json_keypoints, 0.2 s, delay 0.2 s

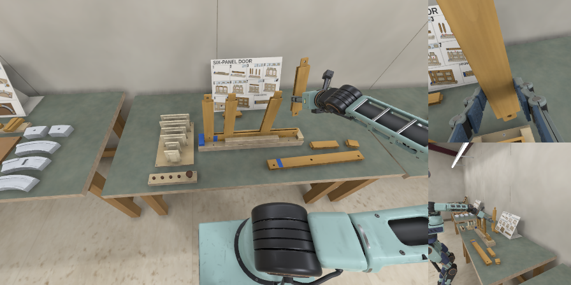R 578 -307 258, 80 -12 -58, -4 -99 16, 47. Base. Camera -5 129 727, 61 -5 -79, -8 -100 0
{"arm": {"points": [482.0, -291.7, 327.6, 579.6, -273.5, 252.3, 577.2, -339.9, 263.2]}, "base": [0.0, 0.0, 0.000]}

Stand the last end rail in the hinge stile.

{"arm": {"points": [415.7, -308.1, 277.3, 526.2, -295.5, 224.5, 518.9, -350.6, 225.2]}, "base": [0.1, -0.1, 0.000]}
